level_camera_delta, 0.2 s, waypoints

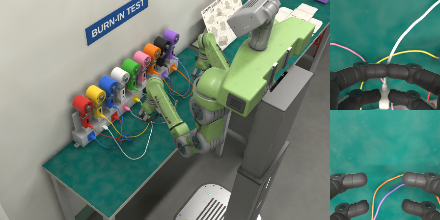R 246 1422 1583, 0 100 0, -61 0 -79, 38, tips 19 -27 130, 18 27 130, -18 27 130, -18 -28 130. L -37 1438 1288, -10 99 12, -80 0 -60, 0, tips 18 7 128, 18 -3 128, -18 -12 132, -18 12 131. Base. Camera 1531, 2 73 68, 100 -3 0

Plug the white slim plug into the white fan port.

R501500500t500499500i500500500m500500500r500500500 L465496543506473506500t500505501i500496500m500508496r500492496 B500500500
